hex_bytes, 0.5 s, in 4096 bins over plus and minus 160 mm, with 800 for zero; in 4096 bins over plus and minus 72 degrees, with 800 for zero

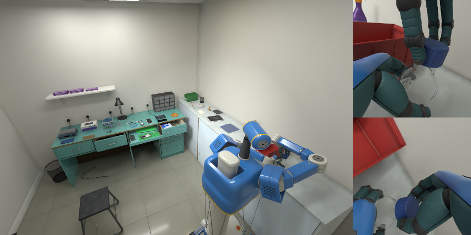R 929 992 1056, 15 94 -31, 92 -2 39, 38, tips 15 19 124, 21 73 125, 4 72 125. L 929 1081 1054, 80 57 -17, -21 1 -98, 61, tips 16 -9 125, 21 -84 126, 4 -85 126. Base. Camera 2043, -2 47 88, 100 4 0

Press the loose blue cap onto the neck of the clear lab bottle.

82C7FE87D800800800BFF80080080080080080080080080080280380280080080085E800800800800800800800800800800800800
